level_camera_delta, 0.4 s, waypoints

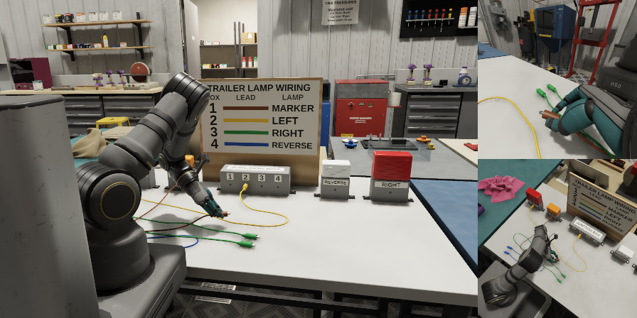R -63 421 880, 63 77 8, 12 1 -99, 4, tips 13 28 104, 13 51 105, 6 37 58. Base. Camera 463, -1 29 96, 100 3 0

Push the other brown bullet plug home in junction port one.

R501466576509441504496t501506499i500496499m500500498 B500500500
